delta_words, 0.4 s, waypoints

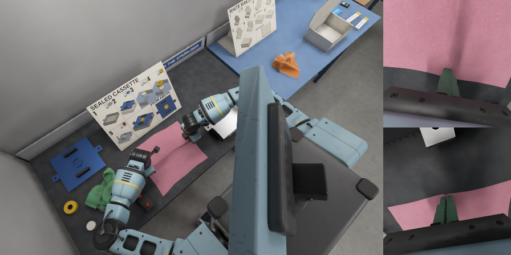R 15 1076 432, 0 100 0, 61 0 -80, 2. L -199 1075 260, 0 100 -1, 60 -1 -80, 0. Base. Camera 1089, 2 91 42, 100 -2 0

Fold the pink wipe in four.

R down 1 close 2 L up 28 tipaway 0 open 36
